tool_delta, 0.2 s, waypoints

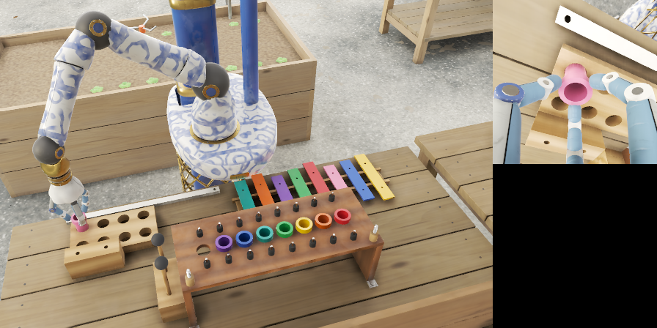R -518 953 845, 0 100 0, 99 0 15, 39, tips 0 -26 147, 24 14 147, -24 14 147. Base. Camera 1040, -2 67 74, 100 3 0

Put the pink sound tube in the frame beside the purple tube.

R500500498500500500483t500508496i489493495m511494495 B500500500
